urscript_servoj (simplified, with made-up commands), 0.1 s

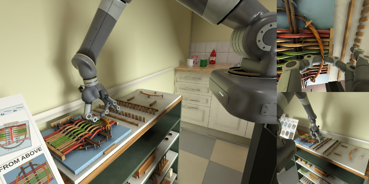R joints 1 49 -4 93 -18 48 104, 631 -73 58, -6 -12 -99, -42 -90 14, 3, tips 0 -15 158, 30 95 176, 0 11 160, -30 95 176. Torso joints 839. Base. Camera 309 518 390, 20 -93 -31, -98 -20 -4
servoj([0.0106, 0.8556, -0.0771, 1.6283, -0.3209, 0.8334, 1.8097])
rq_move(250)
set_thumb([0.000, -0.015, 0.158])
set_index([0.030, 0.095, 0.176])
set_middle([0.000, 0.011, 0.160])
set_ring([-0.030, 0.095, 0.176])
set_torso([0.839])
set_base([0.000, 0.000, 0.0000])

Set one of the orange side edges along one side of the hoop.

rq_move(254)
set_thumb([0.000, -0.014, 0.157])
set_middle([0.000, 0.009, 0.159])
set_ring([-0.030, 0.096, 0.176])
set_base([0.000, 0.000, 0.0001])
